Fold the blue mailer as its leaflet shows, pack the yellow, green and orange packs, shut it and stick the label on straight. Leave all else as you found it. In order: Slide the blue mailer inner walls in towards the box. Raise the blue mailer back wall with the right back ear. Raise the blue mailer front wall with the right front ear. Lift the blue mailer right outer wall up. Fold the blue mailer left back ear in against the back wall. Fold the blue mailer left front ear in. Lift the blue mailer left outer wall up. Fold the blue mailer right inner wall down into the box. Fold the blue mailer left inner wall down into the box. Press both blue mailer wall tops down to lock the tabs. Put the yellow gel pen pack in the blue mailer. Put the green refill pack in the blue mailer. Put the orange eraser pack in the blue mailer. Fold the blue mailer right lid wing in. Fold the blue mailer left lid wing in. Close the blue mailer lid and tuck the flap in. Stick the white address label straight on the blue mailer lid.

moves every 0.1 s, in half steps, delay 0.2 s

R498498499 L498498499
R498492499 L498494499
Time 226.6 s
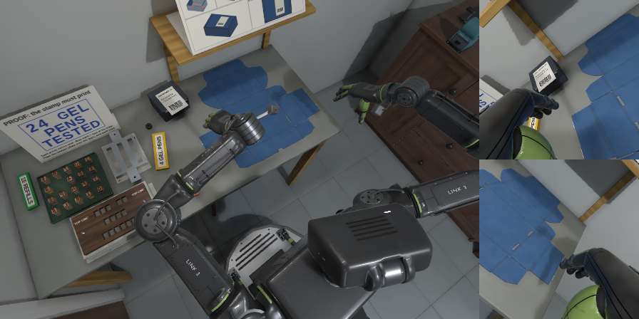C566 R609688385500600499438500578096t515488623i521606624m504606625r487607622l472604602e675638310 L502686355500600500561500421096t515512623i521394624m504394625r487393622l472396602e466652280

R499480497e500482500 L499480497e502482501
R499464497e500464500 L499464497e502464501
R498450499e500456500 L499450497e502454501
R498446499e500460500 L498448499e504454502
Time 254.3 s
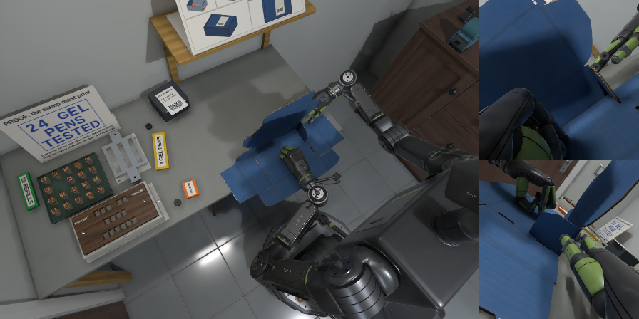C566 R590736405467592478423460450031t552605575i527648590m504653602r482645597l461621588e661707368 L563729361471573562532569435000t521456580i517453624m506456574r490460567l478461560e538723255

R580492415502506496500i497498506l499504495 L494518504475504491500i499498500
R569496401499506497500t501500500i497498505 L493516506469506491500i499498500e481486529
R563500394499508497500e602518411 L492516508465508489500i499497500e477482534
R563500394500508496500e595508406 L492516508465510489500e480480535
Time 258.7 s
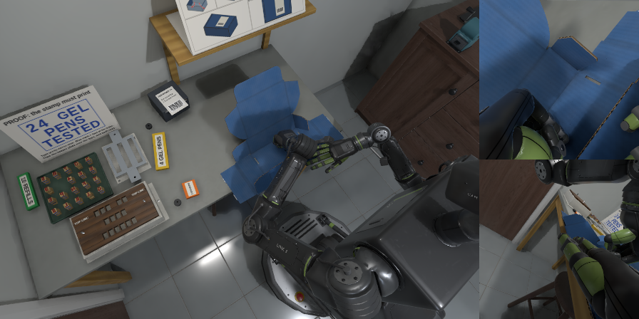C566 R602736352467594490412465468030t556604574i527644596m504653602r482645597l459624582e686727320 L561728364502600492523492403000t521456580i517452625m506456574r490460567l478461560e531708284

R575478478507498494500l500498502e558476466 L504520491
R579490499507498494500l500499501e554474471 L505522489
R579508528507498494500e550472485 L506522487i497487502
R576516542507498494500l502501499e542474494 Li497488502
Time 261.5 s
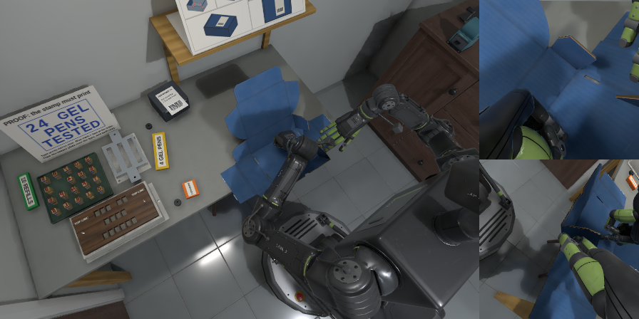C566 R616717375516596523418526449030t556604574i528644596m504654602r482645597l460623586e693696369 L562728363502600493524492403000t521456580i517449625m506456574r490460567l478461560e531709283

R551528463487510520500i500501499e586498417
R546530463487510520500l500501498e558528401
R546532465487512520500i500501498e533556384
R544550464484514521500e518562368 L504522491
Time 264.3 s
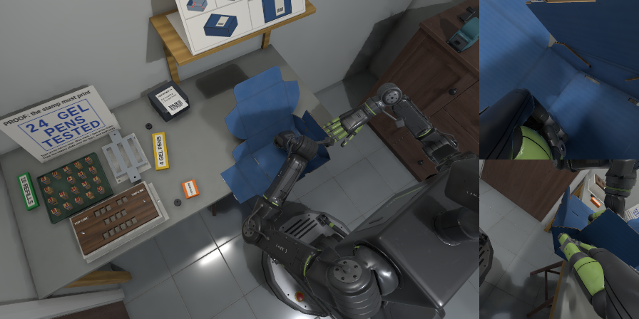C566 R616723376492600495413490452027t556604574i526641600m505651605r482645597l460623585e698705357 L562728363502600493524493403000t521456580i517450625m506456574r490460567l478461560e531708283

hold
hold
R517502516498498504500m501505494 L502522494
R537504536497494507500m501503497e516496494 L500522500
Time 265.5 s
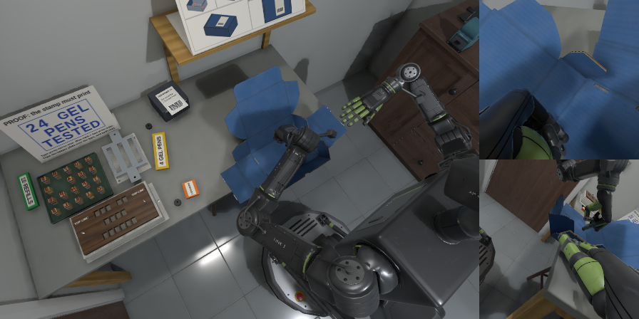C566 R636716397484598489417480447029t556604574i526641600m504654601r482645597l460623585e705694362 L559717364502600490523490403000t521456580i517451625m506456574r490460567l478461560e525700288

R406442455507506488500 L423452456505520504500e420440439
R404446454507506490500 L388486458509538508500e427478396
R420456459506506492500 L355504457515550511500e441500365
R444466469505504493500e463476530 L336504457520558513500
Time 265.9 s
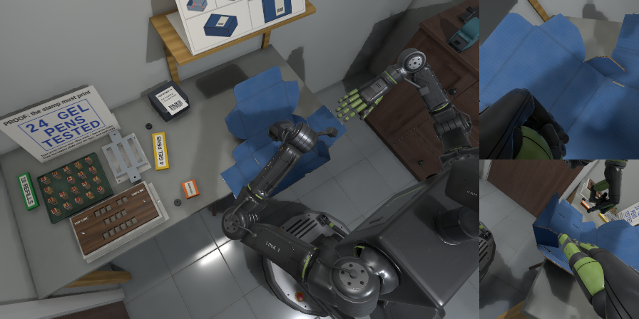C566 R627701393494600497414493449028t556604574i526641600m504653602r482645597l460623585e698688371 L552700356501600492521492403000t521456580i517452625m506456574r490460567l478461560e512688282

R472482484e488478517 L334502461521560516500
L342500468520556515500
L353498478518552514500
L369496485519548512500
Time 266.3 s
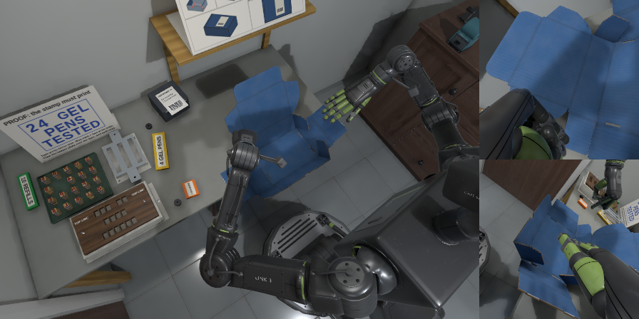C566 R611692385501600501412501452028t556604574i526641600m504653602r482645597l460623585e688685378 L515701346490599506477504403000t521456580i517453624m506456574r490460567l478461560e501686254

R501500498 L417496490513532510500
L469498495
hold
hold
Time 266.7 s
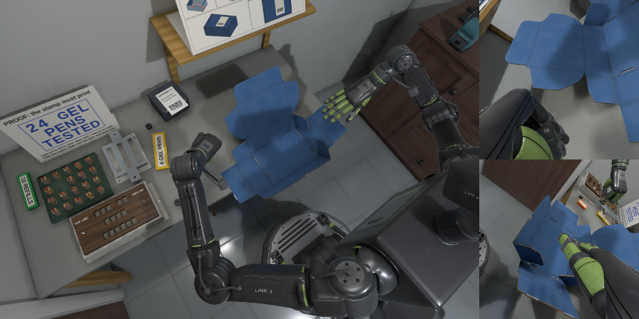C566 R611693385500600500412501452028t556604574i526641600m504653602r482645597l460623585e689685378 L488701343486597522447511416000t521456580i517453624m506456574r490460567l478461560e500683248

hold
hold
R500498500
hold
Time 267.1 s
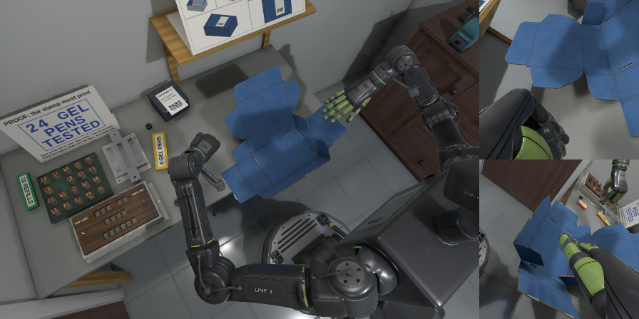C566 R611693385500600500412500452028t556604574i526641600m504653602r482645597l460623585e689685378 L487701343485597522446511416000t521456580i517453624m506456574r490460567l478461560e500683248

hold
R503500499i500501499
Rt507495503i500497503m500499501
Rt521473517i498487512m500490509r501496504l501499501
Rt517443535i496479517m500477517r503486513l503496506
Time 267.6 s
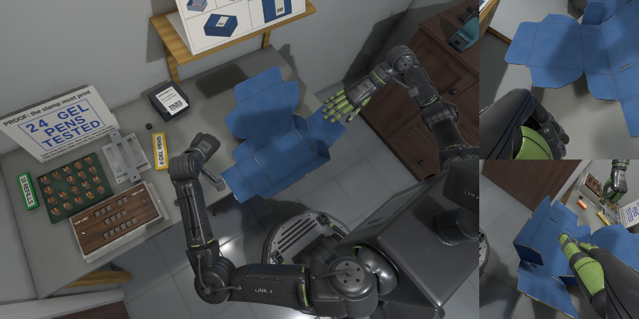C566 R611693385500600500412500452028t556604574i526641600m504653602r482645597l460623585e689685378 L487701343485597522446511416000t521456580i517453624m506456574r490460567l478461560e500683249

Rt488419545i496472519m500465519r504476518l506492509
Rt443411532i497480511m500470512r504469518l510485514
Rt448443515i498486506m500480506l508489510
Rt463468500i499494503m500489502r501487505l504494505
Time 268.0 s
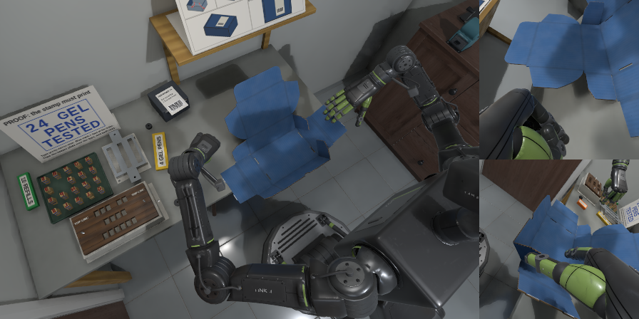C566 R611693385500600500412500452050t576565600i523625615m504636616r484636607l462621588e689685378 L487701343485597522446511416000t521456580i517453624m506456574r490460567l478461560e500683249

Rt487488497l502495504
Rt493494498
Lt501498501i500498501m500500501
Lt513487506i497471505m499499516r500501506l500500501
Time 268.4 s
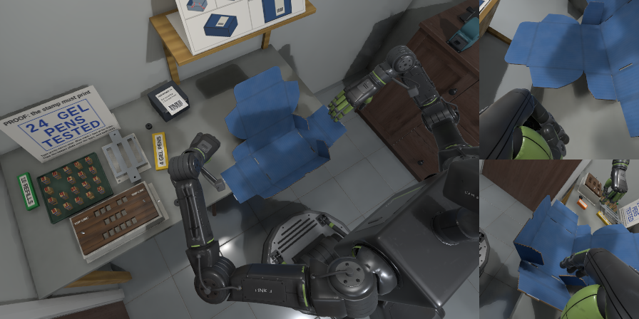C566 R611693385500600500412500452096t519492624i521607624m504608625r487608621l470607600e689685378 L487701343485597522446511416000t521456580i517453624m506456574r490460567l478461560e500683249

Rt500499500 Lt526472508i500437497m498474544r499493531l500502513
Lt530461502i506419478m498422544r495453552l492479540
Lt523459491i510435470m499395507r493402527l481436537
Lt509467484i509464475r494411501l481420510
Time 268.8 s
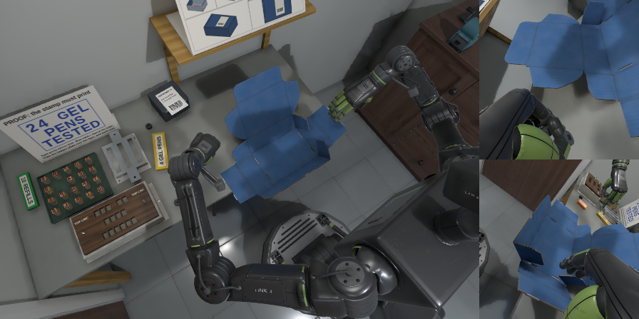C566 R611693385500600500412500452096t515488623i521606624m504607625r487607621l472605602e689685378 L487701343485597522446511416000t535443588i515423629m505453597r489461578l478462563e500683249

Lt498479486r497450482l490444488
Lt496490492m500491491r500487490l499480488
Lt498497498i501495494r499492492l501492492
R488498493t500512501i500485501m500488500r500487500l501491505 L499516502500504504500t500500501i501495494
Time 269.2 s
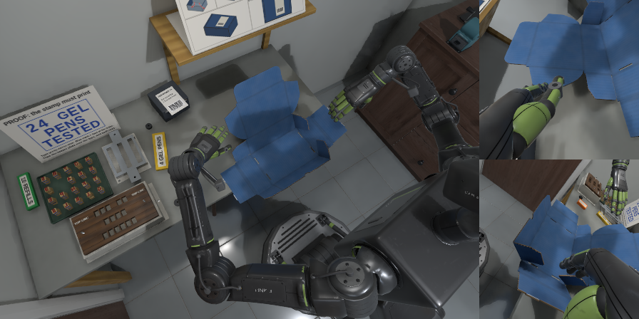C566 R611693385500600500412500452096t515488623i521606624m504607625r487607621l472605602e689685378 L487701343485597522446511416028t558398576i525362603m504350605r483363606l459386594e500683249

R468498484 L493544510502510512500l500496496
R440500472t500514501i500488500m500488500r500488500l500492504 L489570526503514514500t499500501
R415502461t500512500m500488500r500488500l500489503 L485584546501514513500t501500500l500499499
R398500454t500506500i500495500m500490500r500495500l500496502 L486586557500514511500
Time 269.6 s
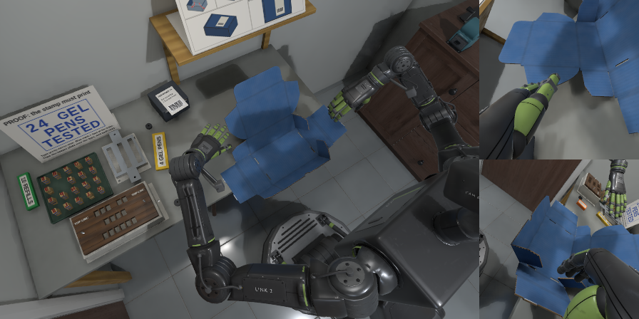C566 R608693384500600500413500452083t515497624i521593626m504597625r487596621l472597606e686685379 L487705344483596523443509418028t556396574i526359600m504346602r482356598l460378586e500684249

R395500450t500505500i500495500m500495500r500495500l500495501 L490572559499512506500
R400506450t500503500i500498500m499500500 L494548543500508504500t499500500
R404518450t500512500i500495500m500498500 L498518519t499500500
R420538454t500502500i500498500m500499500r500499500 L501500503
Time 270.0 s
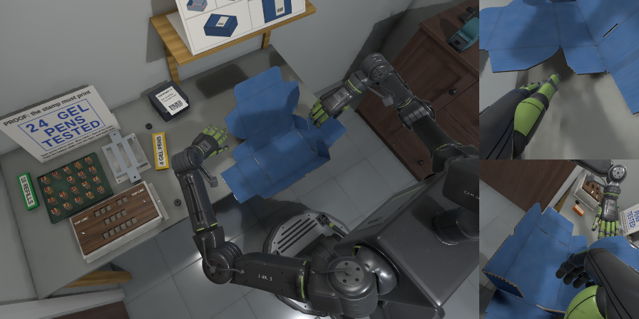C566 R588693375501600500413501452064t515507624i521586625m504586625r487587621l472590609e667688382 L483723356478595524434504425029t556396574i526359600m504346602r482356598l460377585e504689261

R439566460t500498500i500499500r500499500
R463590475i500501500
R485606489 Li501500500
R499602497i500501500 Li501500500
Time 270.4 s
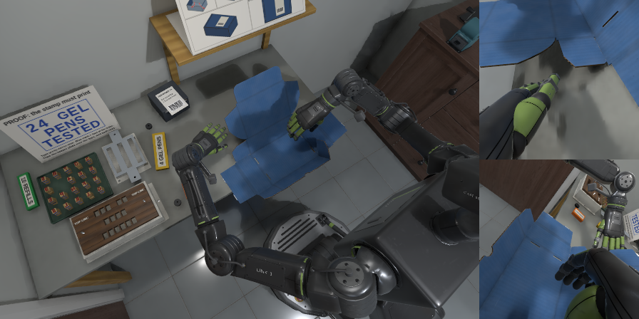C566 R570702365501600500413501451057t515512624i521583625m504585625r487585622l472587609e653692379 L483726358478594525433504426029t555396574i526359600m504346602r482356598l460377585e505690264

R504584502 Li500500499
R502562501
R502542501 Li500500499
R503528499 L515504505499504502500i500495494
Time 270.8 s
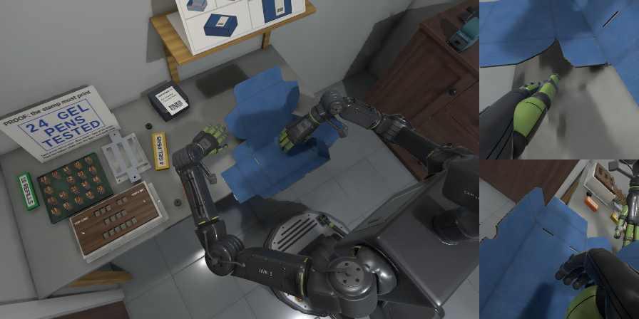C566 R567723364501600500413501451060t515510624i521584625m504585625r487585622l472587609e656701373 L483726358477594525433504426028t555396574i527360602m504346602r482356598l460377585e505690264

R504522500 L541516516498512504500
R504524500 L556518516494518504500
L557506505488520502500
L553498493489520491500t499500500
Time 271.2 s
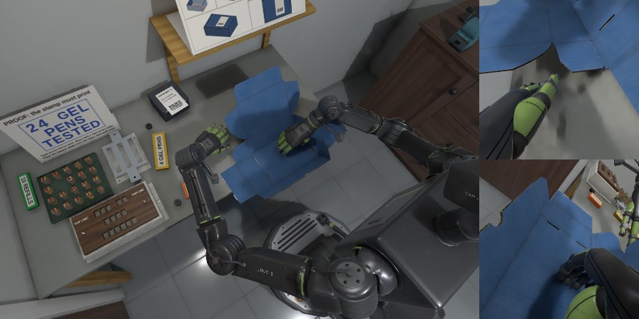C566 R567728364499600500412499452059t515509624i521583625m504584625r487585622l472587609e658703372 L487728360477594525430502428028t555396574i526360601m504346602r482356598l460377585e506691265

Ri500502501 L554506482492520477500
L550514471498516475500t500499500i501500500
Rt500501500i500503501m499502501 L545512463499510487500
L542510473500504491500
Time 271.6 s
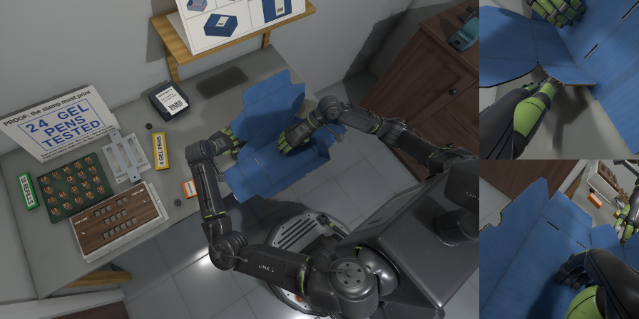C566 R567728364499600500413499452059t515509624i521583625m504583625r487585622l472587609e658703372 L499729358487597521421503439028t553396575i526359600m504346602r482356598l460377585e507692267

Ri500504500 L539512500500502485500t506502499i500500499
Rm500502501 L539516521503504477500t506502499
Rt500502500i501505500 L546518531504506471500t505501499i501496496
L549516532501504477500i502495494
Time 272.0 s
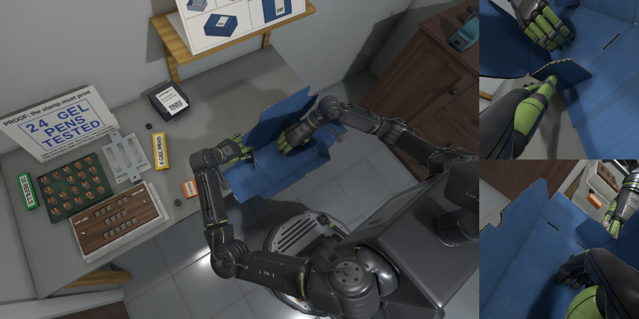C566 R567728363498600500413498452060t515508624i521583626m504584625r487585622l472587609e658703372 L508732354499598522419512443027t553395575i526361603m504346602r482356598l460377585e509696263

L551508533501502487500t501500500i502494493
Ri500506500m500503501 L546504531t498499500i502496494
Rt499502501 L539502526t498499500i503495492
Rt499502501m499502501 L527500518t496498501i502495492e503498508
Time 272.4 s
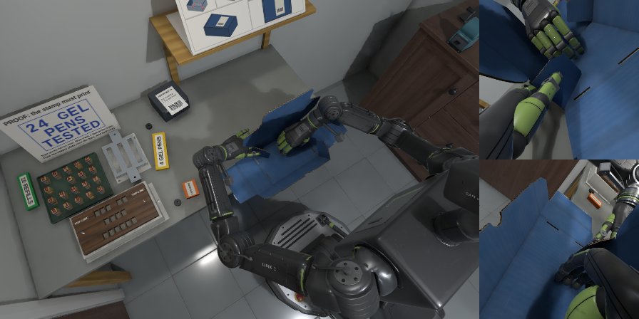C566 R567728364498600500413498452060t515509624i521583625m504584625r487585622l472587609e658703372 L518735360516596523421527445030t560398574i525360601m504346602r482356598l460377585e513699269

Ri500506500 L518496510t495499501i501496492
Rt499503500m499503501 Lt495498501
hold
Ri500506500 Lt496498500
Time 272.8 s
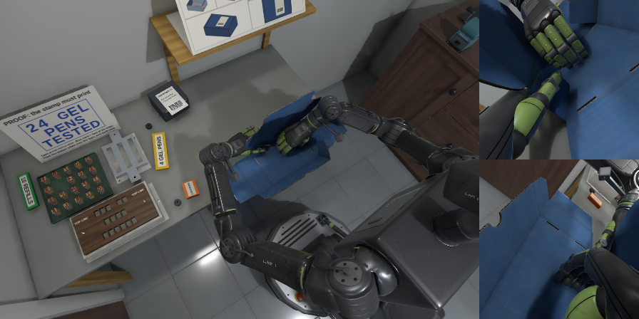C566 R567728364499600500413499451060t515508625i521583625m504583625r487585622l472587609e658703372 L523736363518596523421528445032t559397574i528355596m504346602r482356598l460377585e515700272

Lt495498500
Rt499504500m499504501 Li500500501
L499494497t495498500
L479492482499498508500t494498500i500501502
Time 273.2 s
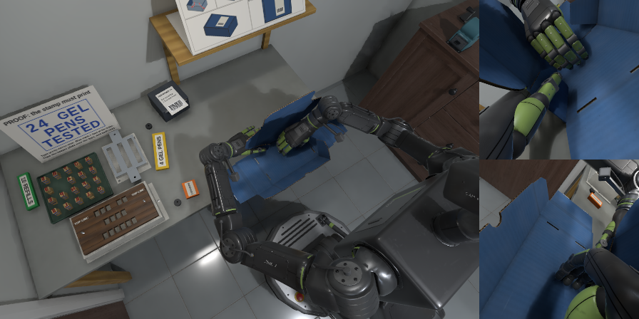C566 R567728364499600500413499451060t515508624i521584625m504584625r487585622l472587609e658703372 L523736363518595523421529446032t559397574i528355592m504346602r482356598l460377585e515700272

Rt499504500 L450488461496496509500t493498500i500501502
Rm499502502 L420484439495494507500i500501502
Ri500503501 L413482425494494504500
Rt499502501m499501502 L421478420493496501500t501500500i501501501
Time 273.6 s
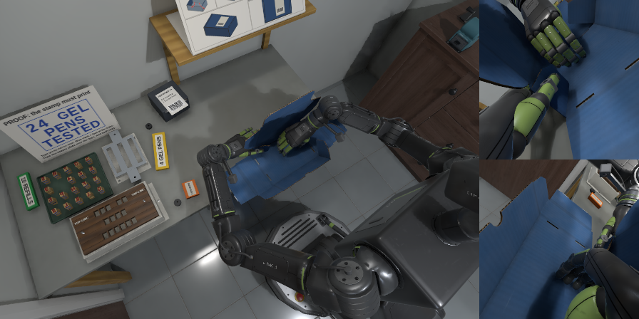C566 R567728364499600500413499451061t515510624i521586625m504586625r487585622l472587609e658703372 L521736361516596522421526445030t555396574i527355594m504346602r482356598l460377585e513699269

L450464415493496501500t504501500i501501501
Rt499502500i500502500m499502501 L488450408492496503500i502501501
Rt500504500m500499500 L523448403492496503500i500501502e482478392
Rt501509499i500499499m500498499 L546458400491494500500
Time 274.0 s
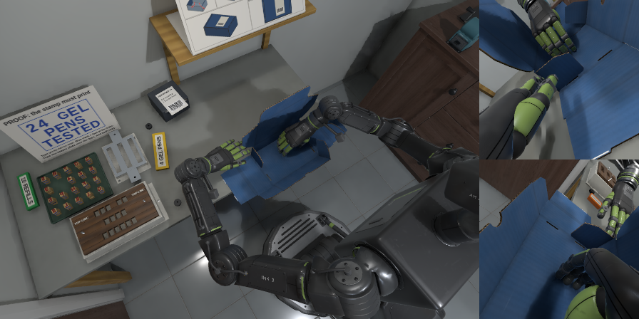C566 R567728363498600500413499451061t515510625i521586626m504585626r487585622l472587609e658703372 L503730342513597518423522440029t553395574i527356595m504346602r482356598l460377585e507695256

Rt501515499i500495500m500496500 L555466398491494500500i500500501
Rm500496500 L560470397491496500500
Rt501511499i500496500m500497500 L558478405496496500500
Rt500505500m500499500 L553490418500494500500
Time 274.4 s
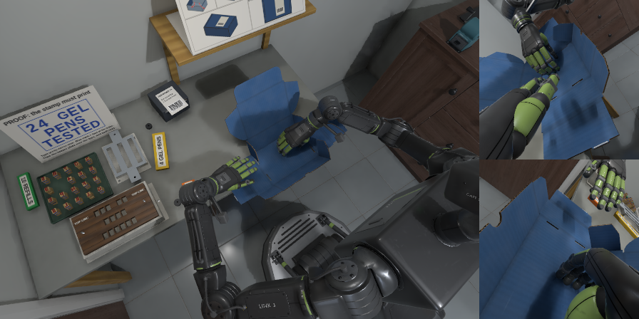C566 R567728363499600500413499451060t515510624i521586625m504584625r487585622l472587609e658703372 L511720320510599513425516436029t555396574i527357597m504346602r482356598l460377585e504689231

Rt500502500i500498500 L549498427504494502500e512398403
Rt501500500m500501500 L545504437505496504500e505352424
Ri500499500 L542508448507498503500e500316461
Rt500499500 L538512453507498503500t501500500e504322491
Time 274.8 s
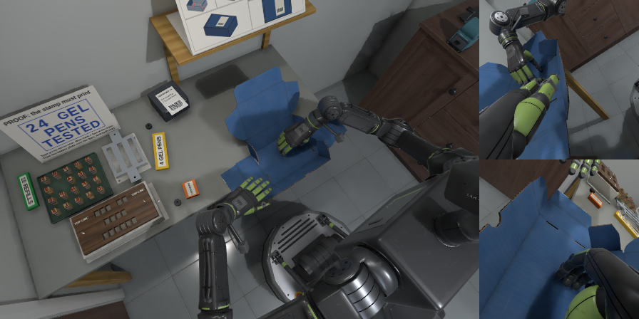C566 R567728363499600500413499452056t515513624i521585625m504582625r487585622l472587609e658703372 L523717301508599513427515433029t555396574i527357597m504346602r482356598l460377585e506673207

L532524457507496505500
L525554474510494507500
Rt500498501m500502501 L521578492510494507500t501500500
R506524502i500499501 L516578503508496506500
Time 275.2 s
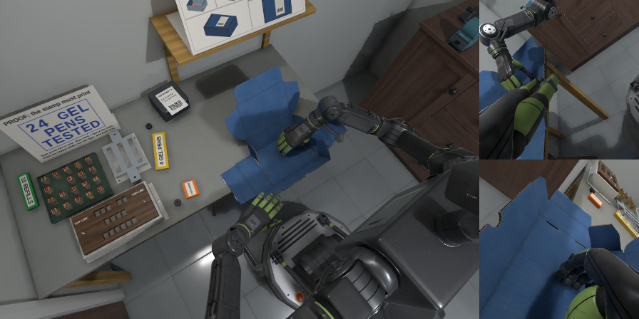C566 R567728363499600500412499452056t515513624i521585625m504582625r487585622l472587609e658703372 L531720289505598518428516433030t556396574i527357597m504346602r482356598l460377585e507639203

L505554513505498504500t501501500
L491514526497502507500t499500500
Rt500498500 L480484537492504509500t498499501
L469468546488504512500
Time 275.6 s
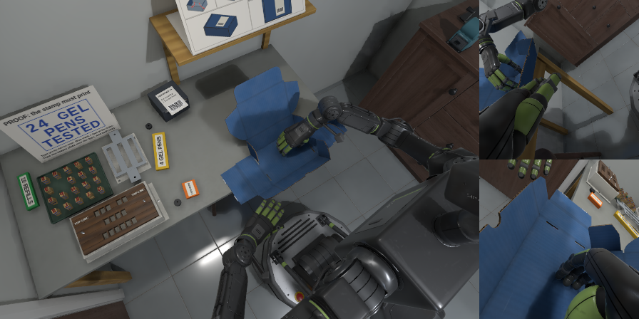C566 R567728363499600501412499452056t515513624i521585625m504582625r487585622l472587609e658703372 L534735289500597525429518432030t558397574i527357597m504346602r482356598l460377585e507650202

L464462552486506518500
L463458560482510522500t501500500
L469454567478514525500t500500499r499499499
L480452570477514527500t501500500
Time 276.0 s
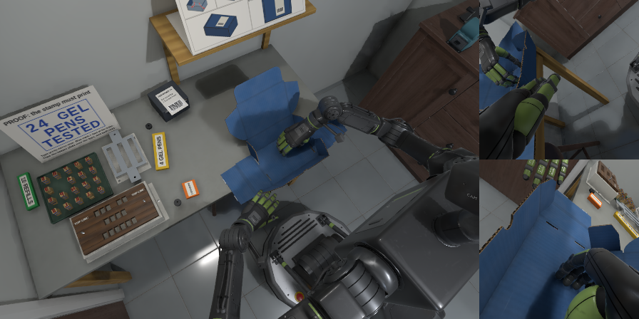C566 R567728363498600500412499452056t515513624i521585626m504583625r487585622l472587609e658703372 L528730298492598518425505434030t556396575i527357597m504346602r483356598l460377585e507666204

Ri500501500 L497454566480510526500t499500500
L521464553485504520500r497499498
L540478539493500512500m499499499r499500500
L554492526t498499500m499498498
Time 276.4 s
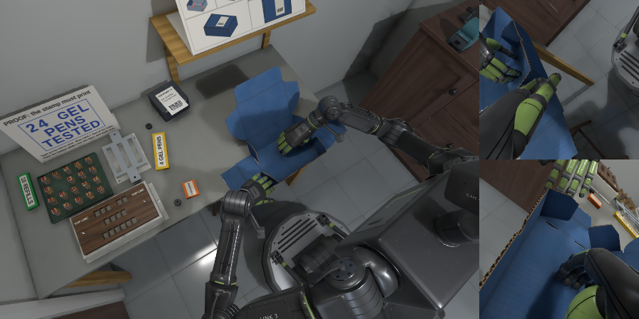C566 R567728363498600500413499452056t515512624i521585626m504583625r487585622l472587609e658703372 L523720311474596504421481441030t557397574i527357597m505347603r483355597l460377585e503686227

L560500517r501500501
L555504513r501500500
L542504509i501497497
L522502505i501498497
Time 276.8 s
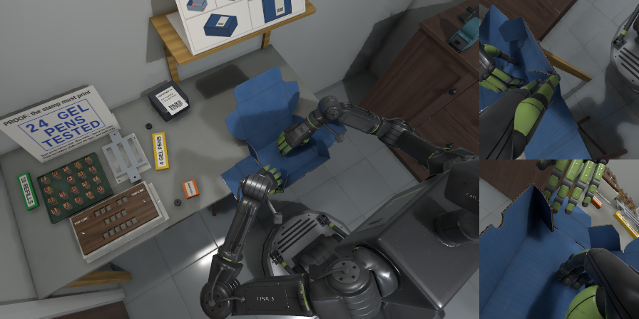C566 R567728363499600500413499452056t515512624i521585625m504583625r487585622l472587609e658703372 L531718316469595501423475441029t556396574i526359599m504346602r482355597l460377585e503690240

L507500503i501498497
Li500502502
L500500500497500501500i500502502
Li501498496
